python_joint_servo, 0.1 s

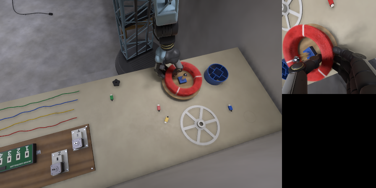R joints 39 64 14 126 -3 -19 112, 534 -163 73, 27 9 -96, -77 -57 -27, 31, tips 0 -30 176, 30 19 178, 0 25 178, -30 21 177. Torso joints 818. Base. Camera 774 -499 726, -29 20 -94, 51 86 2
arm.servo_j([0.687, 1.116, 0.243, 2.191, -0.044, -0.331, 1.960])
arm.gripper.move(0.031)
arm.move_thumb(0.000, -0.030, 0.176)
arm.move_index(0.030, 0.019, 0.178)
arm.move_middle(0.000, 0.025, 0.178)
arm.move_ring(-0.030, 0.021, 0.177)
torso.move(0.818)
base.move(0.000, 0.000, 0.000)

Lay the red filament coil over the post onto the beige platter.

arm.servo_j([0.702, 1.127, 0.249, 2.189, -0.065, -0.343, 1.965])
arm.gripper.move(0.017)
arm.move_thumb(0.000, -0.007, 0.168)
arm.move_index(0.030, 0.007, 0.174)
arm.move_middle(0.000, 0.015, 0.175)
arm.move_ring(-0.030, 0.011, 0.174)
torso.move(0.817)
